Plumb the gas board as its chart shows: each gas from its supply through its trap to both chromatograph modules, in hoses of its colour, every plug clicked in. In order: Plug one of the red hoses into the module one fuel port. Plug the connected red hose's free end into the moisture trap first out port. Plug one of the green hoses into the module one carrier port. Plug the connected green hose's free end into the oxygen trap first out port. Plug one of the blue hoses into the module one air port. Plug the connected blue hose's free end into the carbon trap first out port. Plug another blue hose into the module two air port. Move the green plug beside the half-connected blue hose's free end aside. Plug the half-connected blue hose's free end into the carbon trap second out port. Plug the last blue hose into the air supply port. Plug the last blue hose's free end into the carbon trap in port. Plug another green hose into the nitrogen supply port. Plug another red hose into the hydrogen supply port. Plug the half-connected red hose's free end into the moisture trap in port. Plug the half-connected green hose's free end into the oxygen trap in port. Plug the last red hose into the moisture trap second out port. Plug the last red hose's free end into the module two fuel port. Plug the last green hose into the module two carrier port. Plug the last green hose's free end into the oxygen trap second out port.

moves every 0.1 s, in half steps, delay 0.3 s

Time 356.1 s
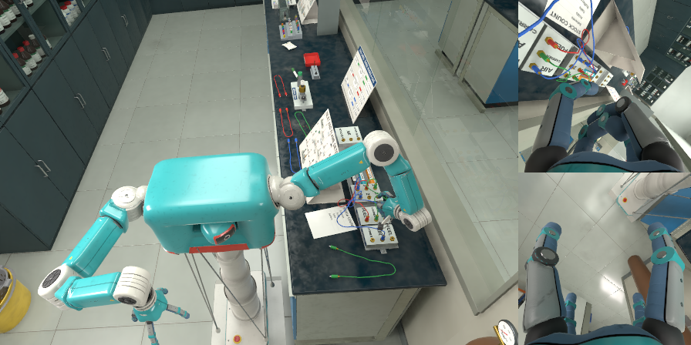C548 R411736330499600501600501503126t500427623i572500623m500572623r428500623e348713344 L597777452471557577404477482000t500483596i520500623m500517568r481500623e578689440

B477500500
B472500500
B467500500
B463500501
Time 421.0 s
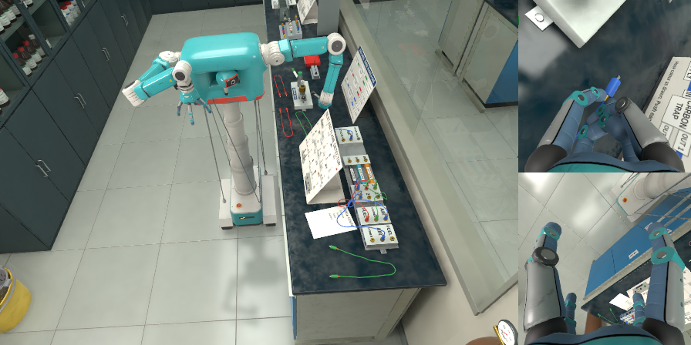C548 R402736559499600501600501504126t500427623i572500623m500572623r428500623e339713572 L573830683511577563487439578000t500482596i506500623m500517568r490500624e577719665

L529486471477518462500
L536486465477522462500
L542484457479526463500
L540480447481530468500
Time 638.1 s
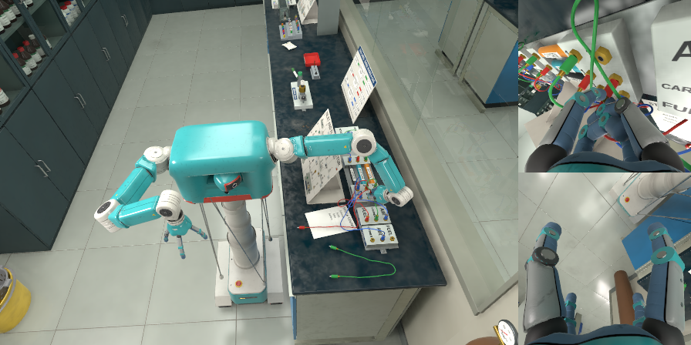C548 R409764410499600501600501504126t500427623i572500623m500572623r428500623e346742423 L607827502467571563533571437000t500483596i506500624m500517568r491500624e583738498

Li505500499r507500497
Li502500498r507500496
Li499500499r507500496
Li508500500r495500499
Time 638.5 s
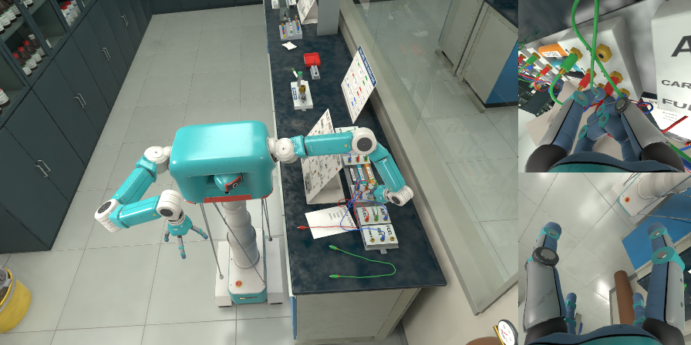C548 R409764410499600501600501504126t500427623i572500623m500572623r428500623e346742423 L607827502467571563533571437000t500482596i509500623m500517568r493500624e583737499

Li510500500r490500500
Li509500500r490500500
Lr489500500
Li502500501r492500501
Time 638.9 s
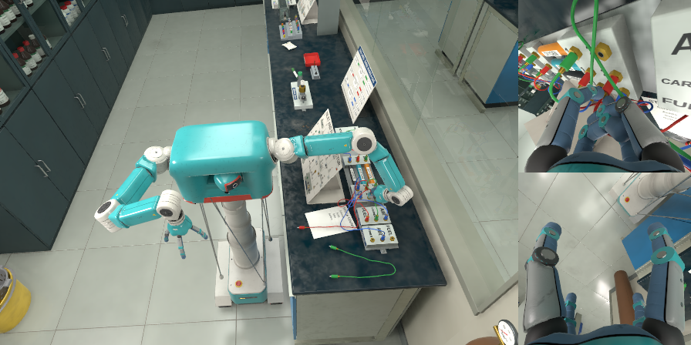C548 R409764410499600501600501504126t500427623i572500623m500572623r428500623e346742423 L607826502467571563533571437000t500482596i513500622m500517568r493500622e583737499

Lr495500501
hold
hold
hold
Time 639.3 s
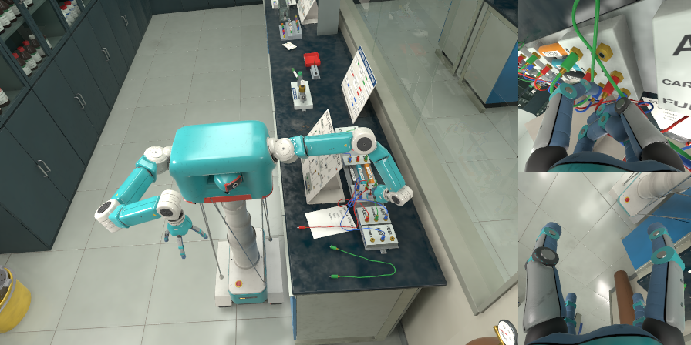C548 R409764410499600501600501504126t500427623i572500623m500572623r428500623e346742423 L607826502467571563533571437000t500482596i520500623m500517568r481500623e583737499

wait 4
L500500500
hold
hold
hold
L507478488
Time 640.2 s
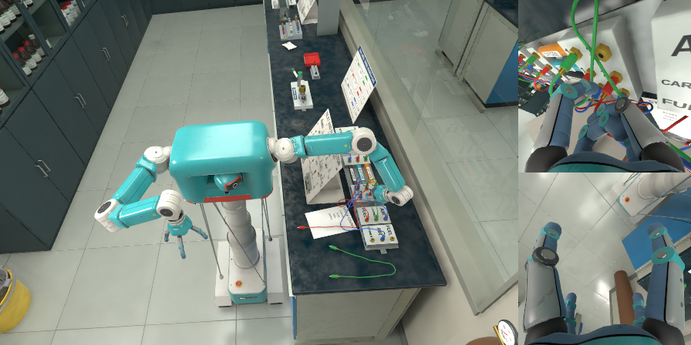C548 R409764410499600501600501504126t500427623i572500623m500572623r428500623e346742423 L607827501467571563533571437000t500483596i520500623m500517568r480500623e583738499

L516458472
L520446463497502503500
L519438460492506508500
L504436465481518520500
L483438473467528532500
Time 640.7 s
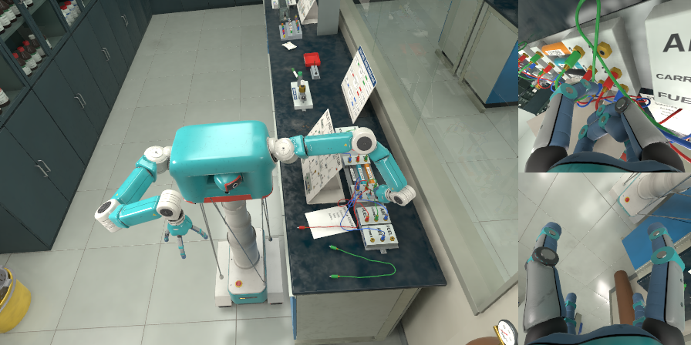C548 R409764410499600501600501504126t500427623i572500623m500572623r428500623e346742423 L609821497467571562532570437000t500482596i520500623m500517568r480500623e583736498

L458440482463534536500
L442444489462534534500
L430450490463532532500
L425456488463532530500
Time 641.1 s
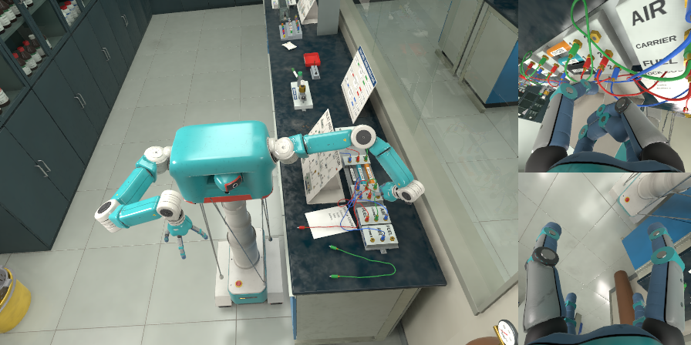C548 R409764410499600501600501504126t500427623i572500623m500572623r428500623e346742423 L608808490463576554510561421000t500483596i520500623m500517568r480500623e582730506

L423468481462534529500
L425482473462534529500e490498539
L428496461462534528500
L431510453463532526500
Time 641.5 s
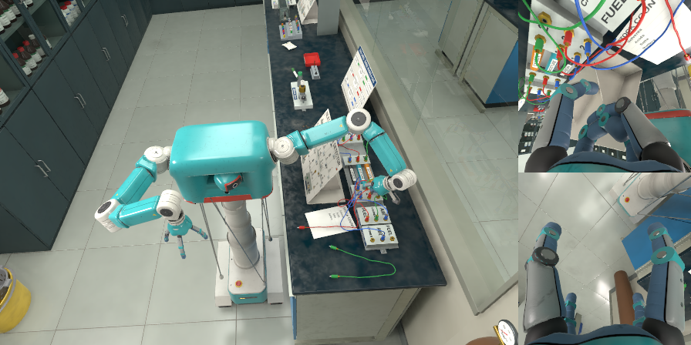C548 R409764410499600501600501504126t500427623i572500623m500572623r428500623e346742423 L592798486458580543475535410000t500482596i520500623m500517568r480500623e578725520

L435526444461532525500
L439538438462532523500
L443544435463530521500
L446546438464528519500
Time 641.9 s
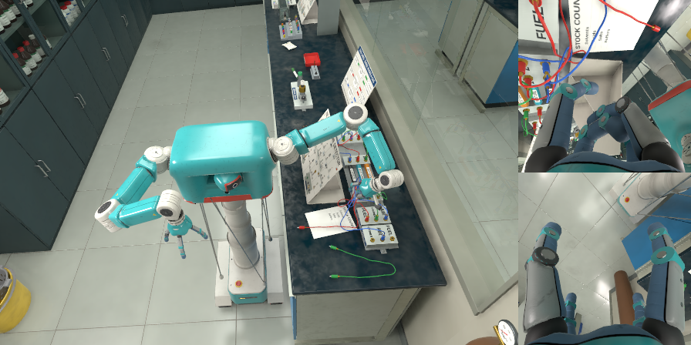C548 R409764410499600501600501504126t500427623i572500623m500572623r428500623e346742423 L575800475450582530445497416000t500482596i520500623m500517567r480500623e579726521

L443546445461530520500
L439546455459530520500
L436540471457530519500
L433534489455532520500
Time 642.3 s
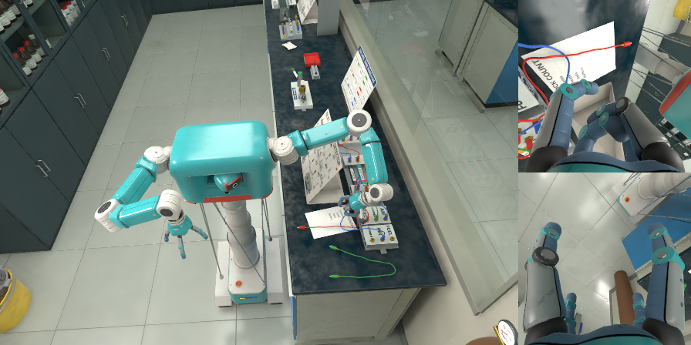C548 R409764410499600501600501504126t500427623i572500623m500572623r428500623e346742423 L563809462444580521432470434000t500483596i520500623m500517568r480500623e581728510

L428526515453532519500
L426524536454530517500
L435528542457526514500
L443536537463522510500
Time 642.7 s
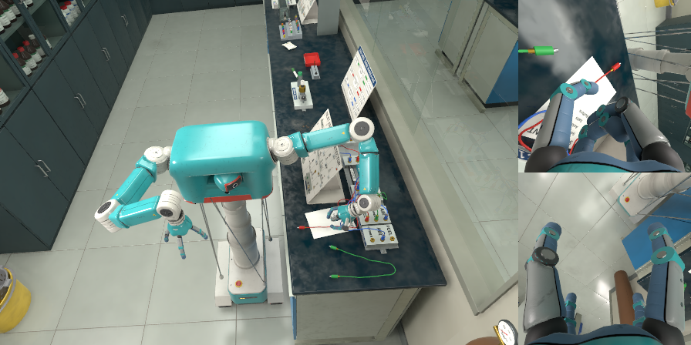C548 R409764410499600501600501504126t500427623i572500623m500572623r428500623e346742423 L549818457436576510426442466000t500482596i520500623m500517568r480500623e582730507

L453546528478512506500
L464552518
L474550511
L485540505
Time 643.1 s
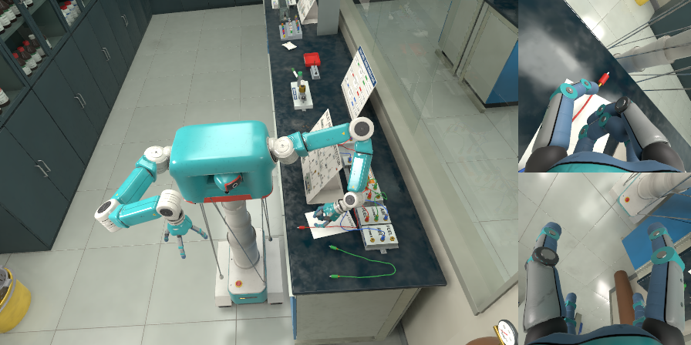C548 R409764410499600501600501504126t500427623i572500623m500572623r428500623e346742423 L534826465430571501429430499000t500483596i520500623m500517568r480500623e582731506

L494522504
hold
hold
L500496500
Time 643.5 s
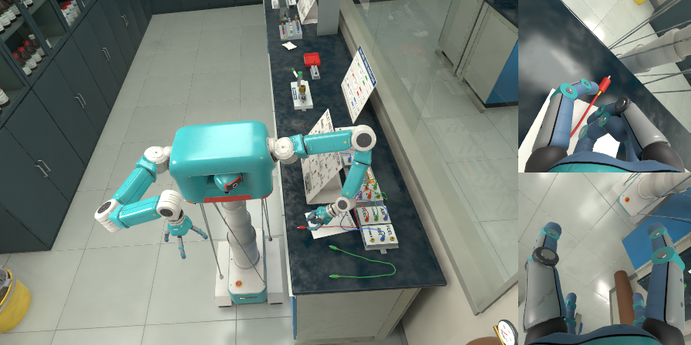C548 R409764410499600501600501504126t500427623i572500623m500572623r428500623e346742423 L529836467429571500429429500000t500482596i520500623m500517568r480500623e583736499

hold
L493500501500502500500
L488504503
L489510506
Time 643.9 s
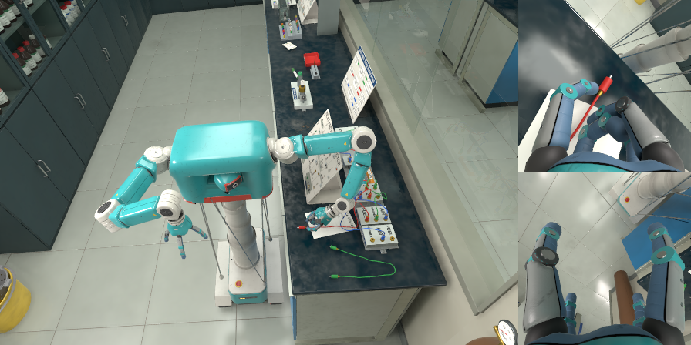C548 R409764410499600501600501504126t500427623i572500623m500572623r428500623e346742423 L529836467429571500429429500000t500482596i520500623m500517567r480500623e583736499

L491516505
L494520504498500499500
L497520501
L497518501
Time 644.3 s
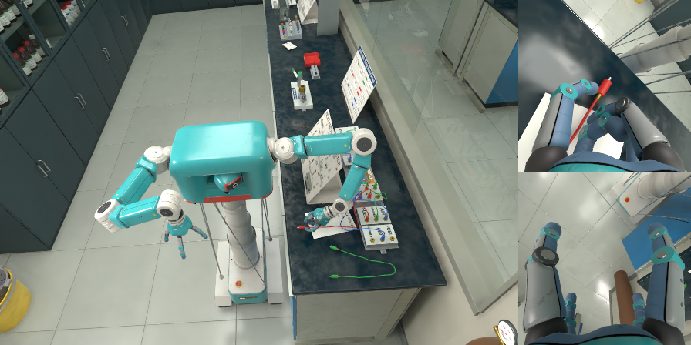C548 R409764410499600501600501504126t500427623i572500623m500572623r428500623e346742423 L527839467429571501429429500000t500482596i520500623m500517568r480500623e583738496

L499512502
L499506502
hold
Li501500500
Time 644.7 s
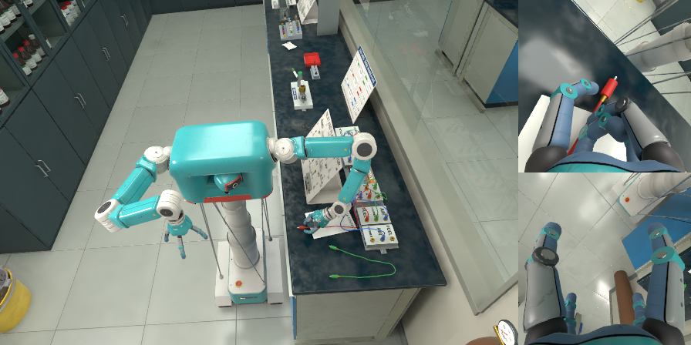C548 R409764410499600501600501504126t500427623i572500623m500572623r428500623e346742423 L527843467429571501429429501000t500482596i520500623m500517568r480500623e583741494

Lr499500500
hold
L500498500i502500501
L500496500r498500501
hold
Li501500501r500500501
Li499500500r501500500
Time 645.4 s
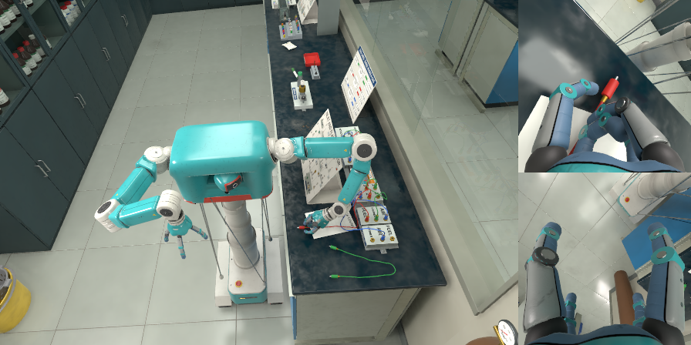C548 R409764410499600501600501504126t500427623i572500623m500572623r428500623e346742423 L527843467430571500429430501000t500482596i521500624m500517568r479500624e583741493

hold
Li500500499r508500499
Li489500499r511500499
hold
Li491500500
Lr502500500
hold
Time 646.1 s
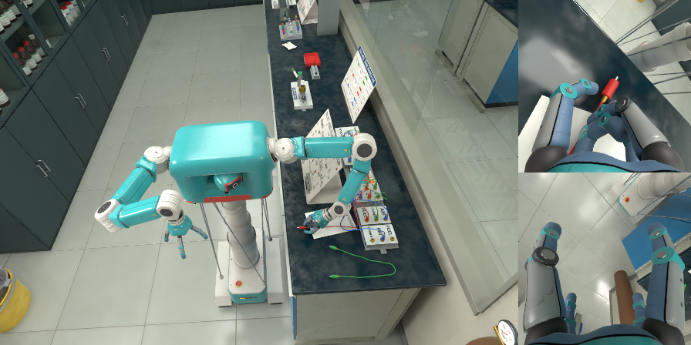C548 R409764410499600501600501504126t500427623i572500623m500572623r428500623e346742423 L527843467430571500429430501000t500483596i514500623m500517568r488500623e583741493

hold
hold
hold
hold
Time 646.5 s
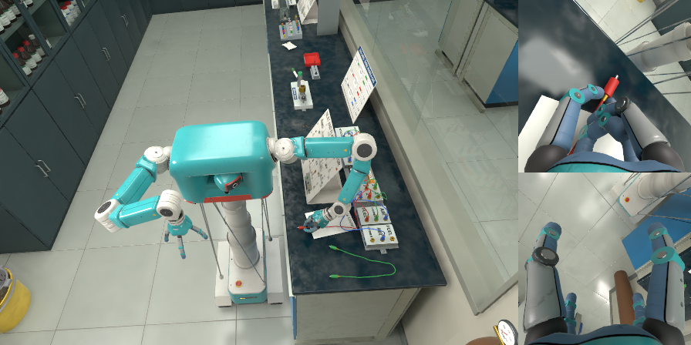C548 R409764410499600501600501504126t500427623i572500623m500572623r428500623e346742423 L527843467430571500429430501000t500482596i510500623m500517568r490500623e583741493

Li497500500r504500500
hold
hold
Li496500499r504500499
Li494500498r506500498
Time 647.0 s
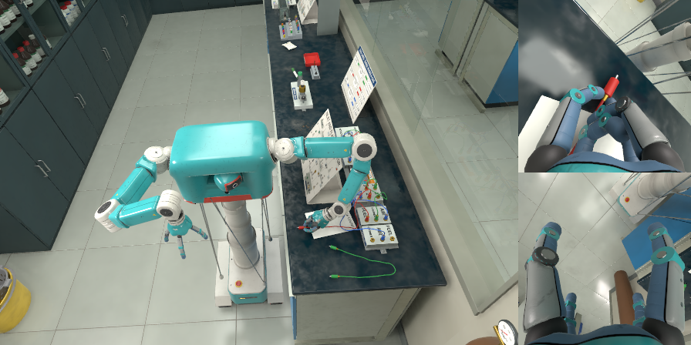C548 R409764410499600501600501504126t500427623i572500623m500572623r428500623e346742423 L527843467430571500429430501000t500483596i509500624m500517568r491500624e583741493

Li492500497r508500497
Li490500496r509500496
Li489500494r510500494
Li489500493r510500493
hold
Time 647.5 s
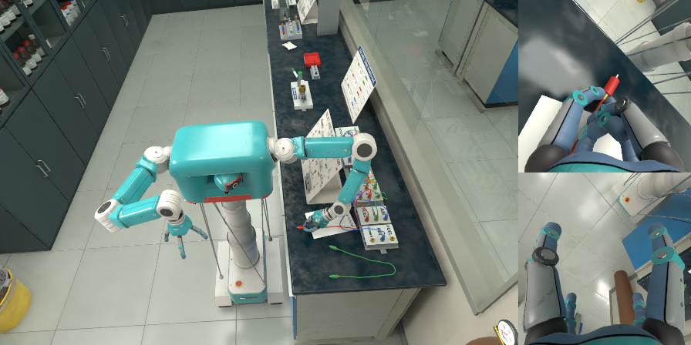C548 R409764410499600501600501504126t500427623i572500623m500572623r428500623e346742423 L527843467430571500429430501000t500482596i508500624m500517568r492500624e583740494

hold
L499490502
L499480502
L499470502
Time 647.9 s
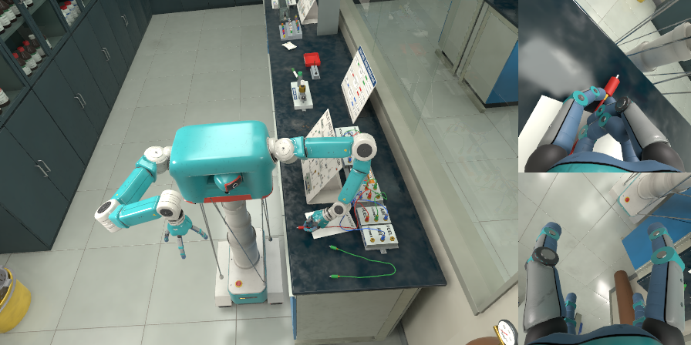C548 R409764410499600501600501504126t500427623i572500623m500572623r428500623e346742423 L527843467430571500429430501000t500482596i507500624m500517568r492500624e583741493

L499466502
L500474500
hold
hold
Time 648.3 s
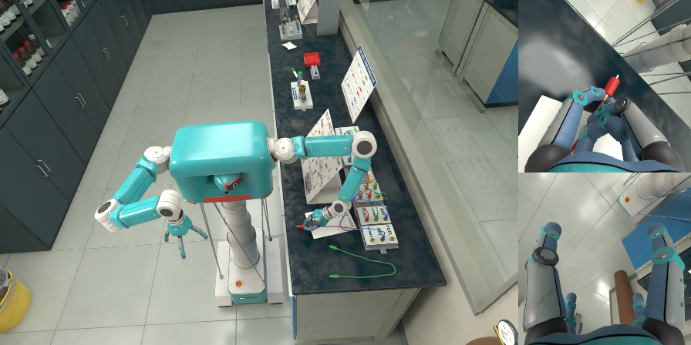C548 R409764410499600501600501504126t500427623i572500623m500572623r428500623e346742423 L527839467430571500429430501000t500482596i507500623m500517568r492500623e583737497

hold
L501488503504500502500
L502478501510498502500
L504478495518492503500
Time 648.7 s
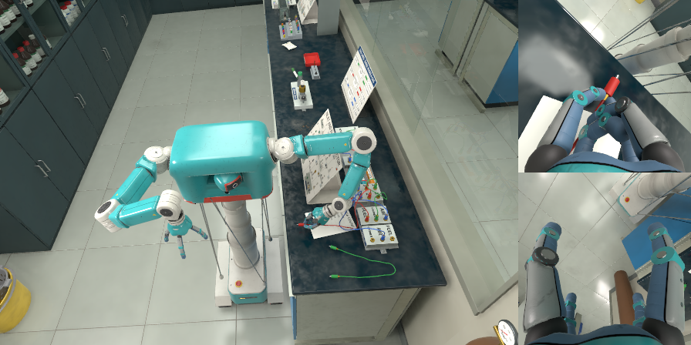C548 R409764410499600501600501504126t500427623i572500623m500572623r428500623e346742423 L527837467430571500429430501000t500482596i507500623m500517568r492500623e583736498

L507482494527488507500
L510484491537486511500
L513484490545484512500
L515482489550482515500
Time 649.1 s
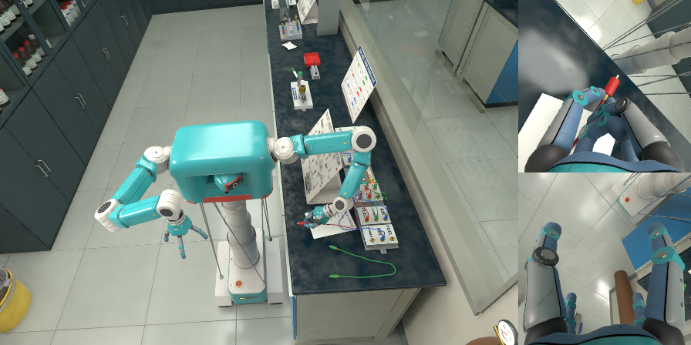C548 R409764410499600501600501504126t500427623i572500623m500572623r428500623e346742423 L527833467428569505431428491000t500483596i507500623m500517568r492500623e583735499

L515480489551478517500
L520476489551476519500
L526470489548474516500
L530466491545472512500
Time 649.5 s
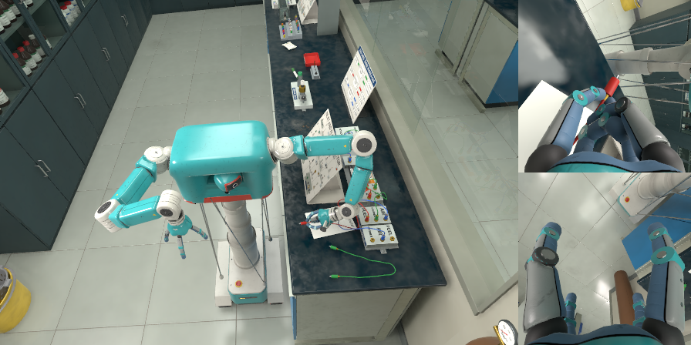C548 R409764410499600501600501504126t500427623i572500623m500572623r428500623e346742423 L530830465420557517442431457000t500482596i507500623m500517568r492500623e583738492

L533464494543470512500
L536460496541466511500
L539456495539464510500
L539456495537462509500
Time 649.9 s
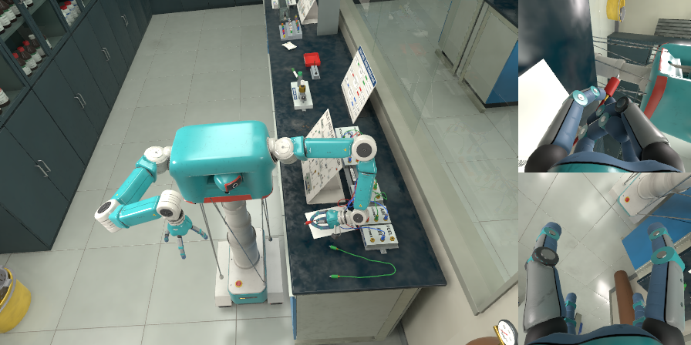C548 R409764410499600501600501504126t500427623i572500623m500572623r428500623e346742423 L536823462411541517461447425000t500482596i507500623m500517567r492500623e583739492

L541454496536462508500
L544456494534462508500
L544458494534460508500
L544462494531462509500
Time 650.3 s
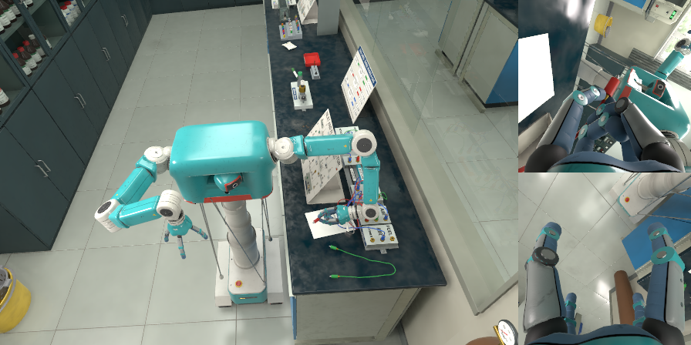C548 R409764410499600501600501504126t500427623i572500623m500572623r428500623e346742423 L544814460405532501489471405000t500483596i507500623m500516568r492500623e583735499

L542466492529462508500
L546468489531460509500
L550470489533458509500
L553472488533458509500
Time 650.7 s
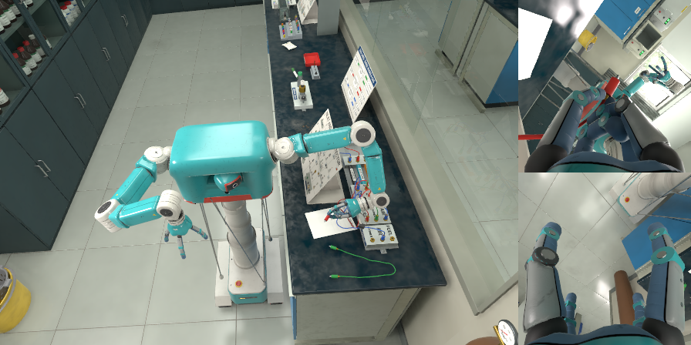C548 R409764410499600501600501504126t500427623i572500623m500572623r428500623e346742423 L555804458407529478523498403000t500482596i507500623m500517568r492500623e582731507

L551474487532460511500
L549476486532460511500
L549480486530462511500
L549482486530462511500
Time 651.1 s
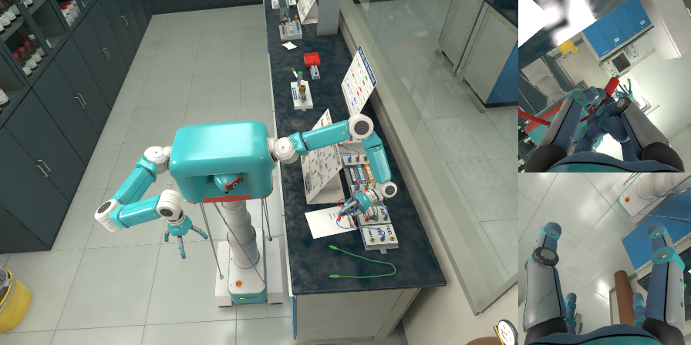C548 R409764410499600501600501504126t500427623i572500623m500572623r428500623e346742423 L565799455414530459548521415000t500482596i507500623m500517568r492500623e580728514

L552484485530460511500
L555484484529458512500
L555486484531458513500
L554490486532458511500
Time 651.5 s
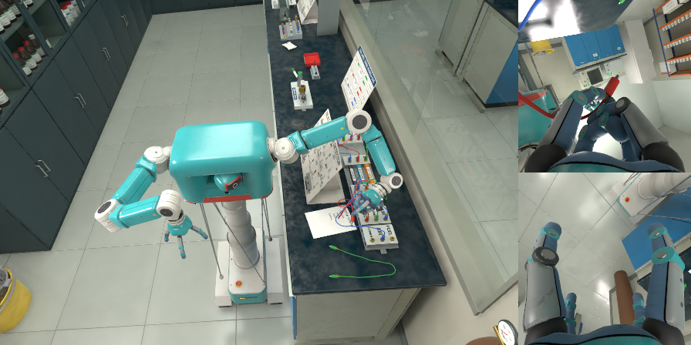C548 R409764410499600501600501504126t500427623i572500623m500572623r428500623e346742423 L577795451426535442568543440000t500482596i507500623m500517568r492500623e579725518

L554492486532458511500
L553494488531460513500
L552498489533460514500
L553502492533460514500
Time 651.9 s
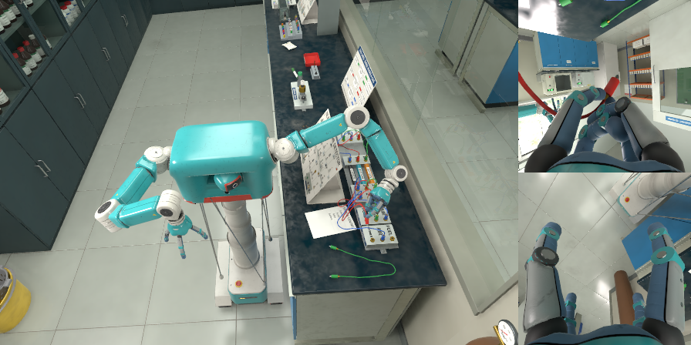C548 R409764410499600501600501504126t500427623i572500623m500572623r428500623e346742423 L589793447444545431577560476000t500482596i507500623m500517568r492500623e577723521

L552504494533464514500
L551512498534466517500
L552520500535468521500
L552532500533472525500
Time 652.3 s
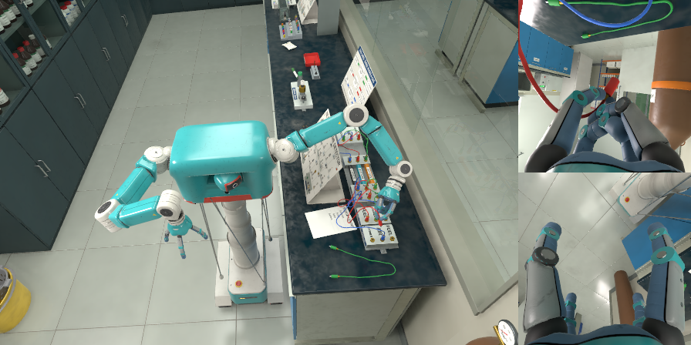C548 R409764410499600501600501504126t500427623i572500623m500572623r428500623e346742423 L601794445460557429571569515000t500483596i507500623m500517568r492500623e577721519

L549544501529474525500
L540558502521478522500
L531566504516482520500
L520564504510488513500
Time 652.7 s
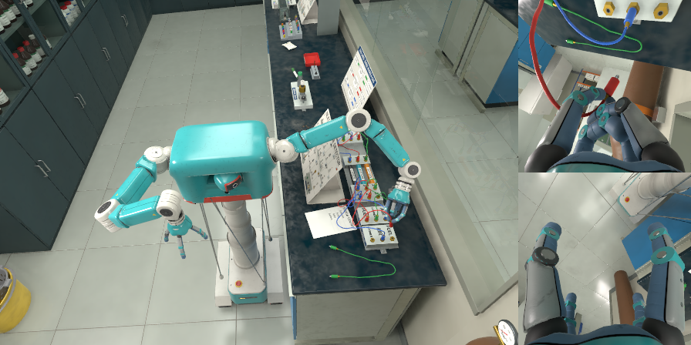C548 R409764410499600501600501504126t500427623i572500623m500572623r428500623e346742423 L613800444465569436552571547000t500482596i507500623m500517568r492500623e581727511

L512556503504494506500
L506544500501498503500
L502534501
L499518502
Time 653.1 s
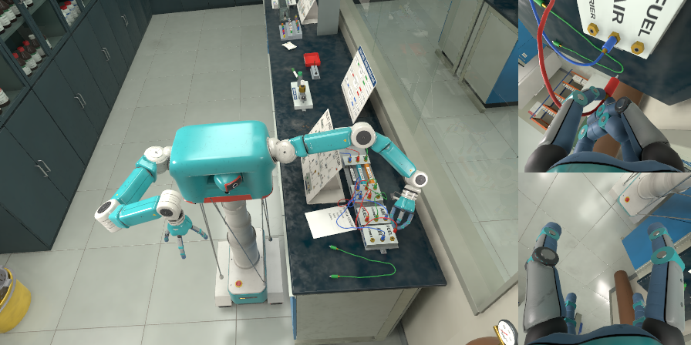C548 R409764410499600501600501504126t500427623i572500623m500572623r428500623e346742423 L619816445463571439537571560000t500482596i507500623m500517568r492500623e584738502

hold
hold
hold
hold
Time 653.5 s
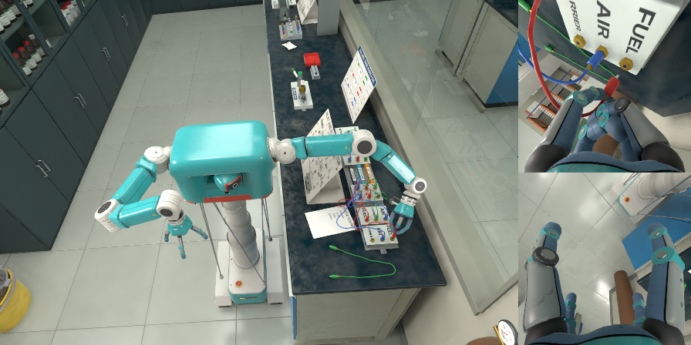C548 R409764410499600501600501504126t500427623i572500623m500572623r428500623e346742423 L620821445463571439536571561000t500483596i507500623m500516568r492500623e584742500

L501502503
L502506505
L502510505
L501512503
hold
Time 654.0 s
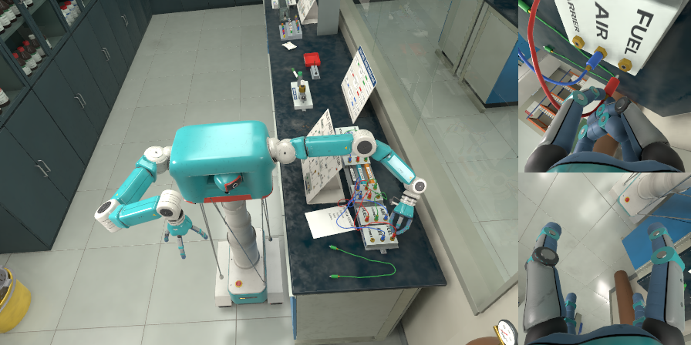C548 R409764410499600501600501504126t500427623i572500623m500572623r428500623e346742423 L620822446463571439537571561000t500482596i507500623m500517568r492500623e584743500

L501500503
hold
L499498502
hold
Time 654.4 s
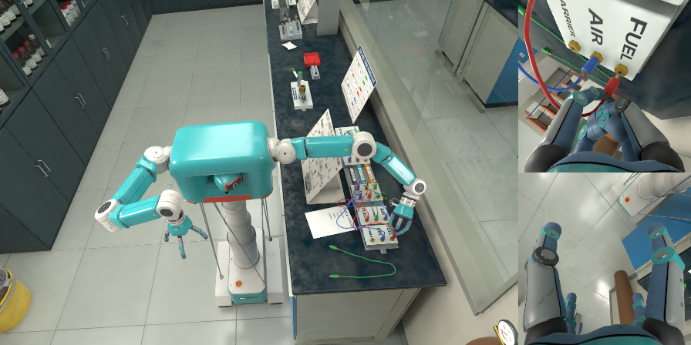C548 R409764410499600501600501504126t500427623i572500623m500572623r428500623e346742423 L620823446463571439536571561000t500483596i507500623m500517568r492500623e584744500

L500500500
L499500502
L499502502
L499504502
L497506501
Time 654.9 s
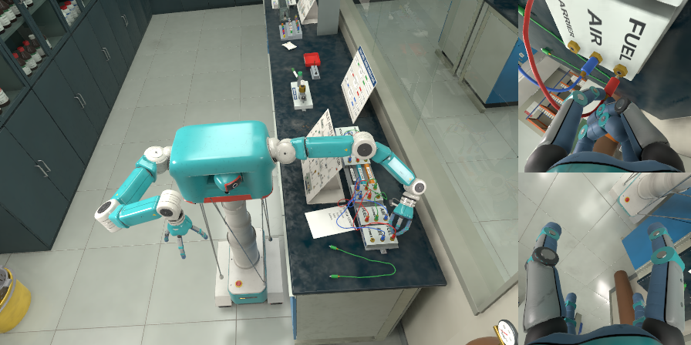C548 R409764410499600501600501504126t500427623i572500623m500572623r428500623e346742423 L620824446463571439536571561000t500482596i507500623m500517568r492500623e584745499

L499504502e499502491
hold
L500502500
hold
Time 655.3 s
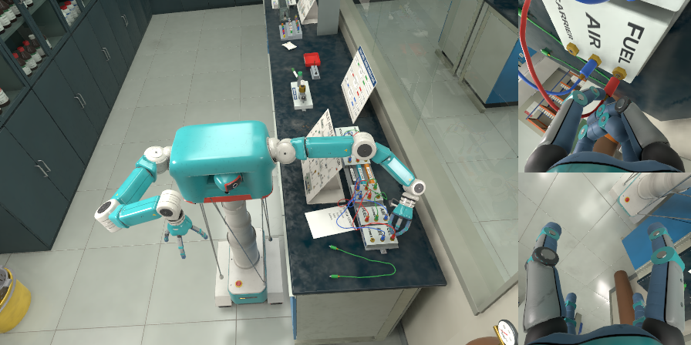C548 R409764410499600501600501504126t500427623i572500623m500572623r428500623e346742423 L620825446463571439536571560000t500482596i507500623m500517567r492500623e584745499

hold
L499506502
L499510502
L501512503i499500500r502500500
L500514504i498500500r503500500
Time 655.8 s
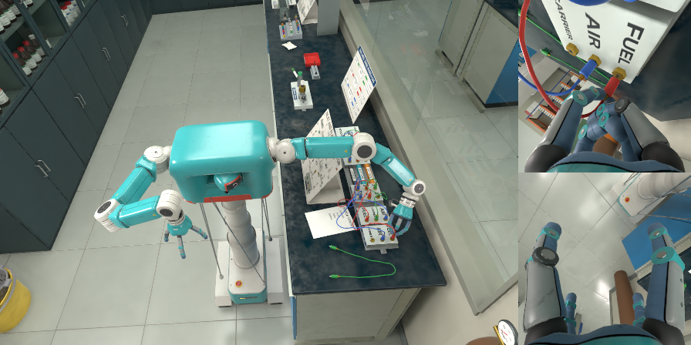C548 R409764410499600501600501504126t500427623i572500623m500572623r428500623e346742423 L620825446463570439536571560000t500483596i508500623m500516568r492500623e584745498

L500518504r505500499
L498520504i496500499r506500499
L498522504i495500498r507500498
L497524501i494500497r508500497
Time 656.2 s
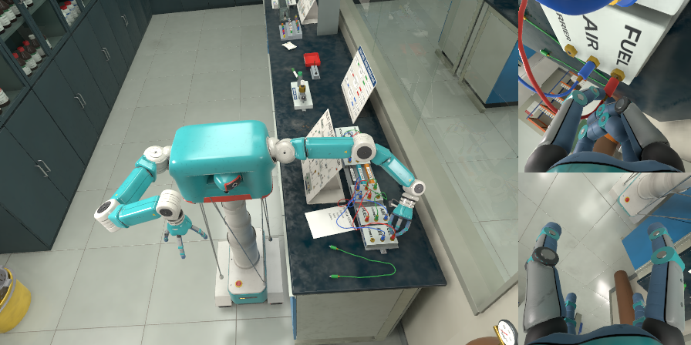C548 R409764410499600501600501504126t500427623i572500623m500572623r428500623e346742423 L620826446464570439536571560000t500482596i508500624m500517568r492500624e584747498

L497524501
hold
hold
hold
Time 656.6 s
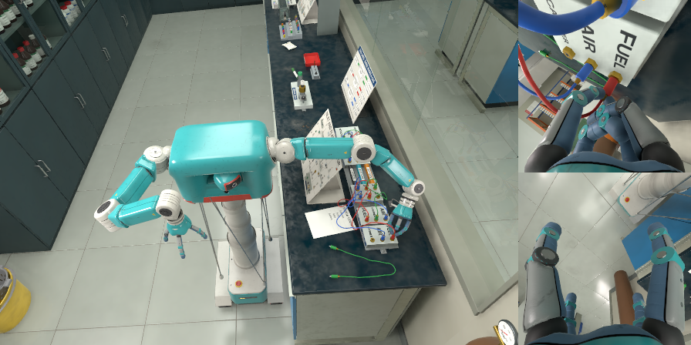C548 R409764410499600501600501504126t500427623i572500623m500572623r428500623e346742423 L620827446463570438536572560000t500483596i509500624m500517568r493500624e585748497

L498510504
L498502504
L498498504
L498496504i496500498r500500498
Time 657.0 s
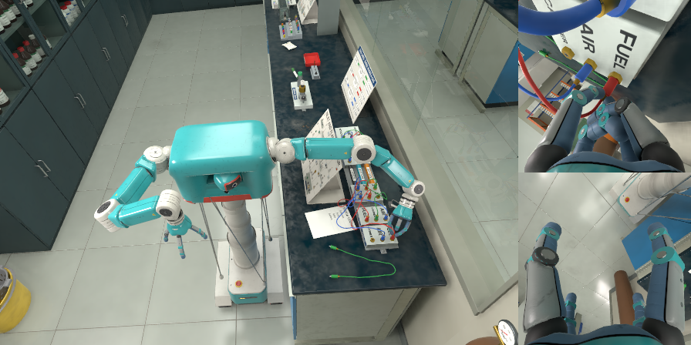C548 R409765410499600501600501504126t500427623i572500623m500572623r428500623e346742423 L620827446463570439536571560000t500482596i509500624m500517568r493500624e585748498

Li494500498r498500498
L499496502i493500497r497500498
Li493500496r500500497
Li493500496r503500498
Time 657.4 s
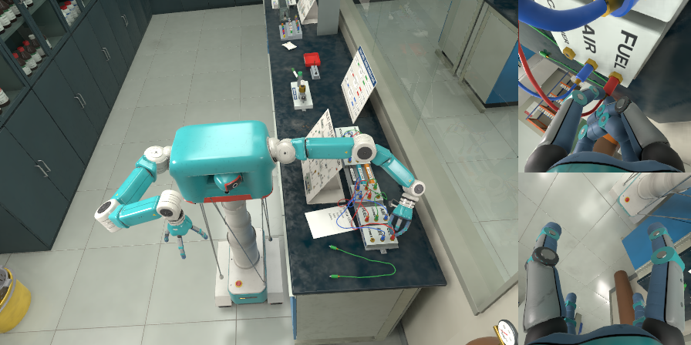C548 R409764410499600501600501504126t500427623i572500623m500572623r428500623e346742423 L620827447463571439536571560000t500482596i508500624m500517568r492500624e584747498

Li506500499r493500499
Li510500500r490500499
Li510500500
Li512500501r491500502
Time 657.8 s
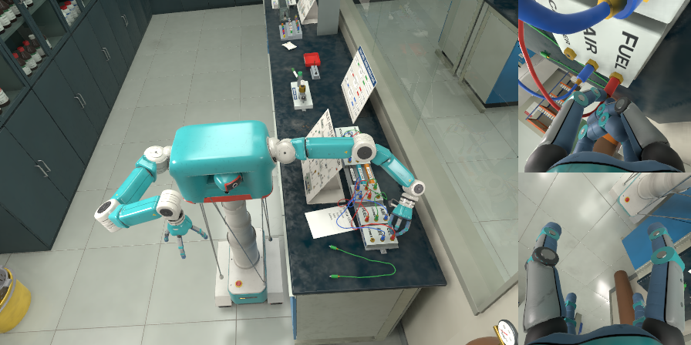C548 R409764410499600501600501504126t500427623i572500623m500572623r428500623e346742423 L620827447463571440536571561000t500483596i506500622m500517568r491500621e584746498

Lr496500502
Li505500501
Lr500500501
hold
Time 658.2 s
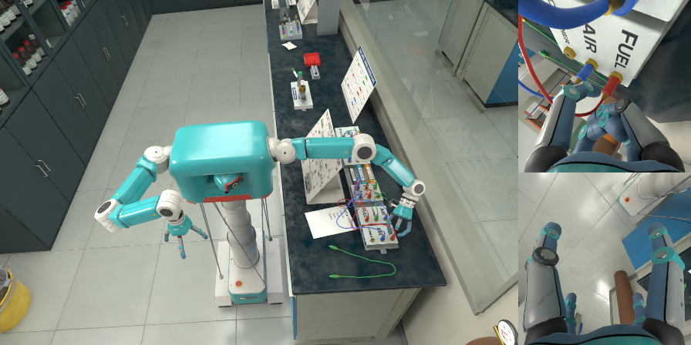C548 R409764410499600501600501504126t500427623i572500623m500572623r428500623e346742423 L620827447463571439536571560000t500482596i519500623m500517568r479500622e584746498

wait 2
L506478511
L512458523
L514446528497506497500
L513446525494516493500
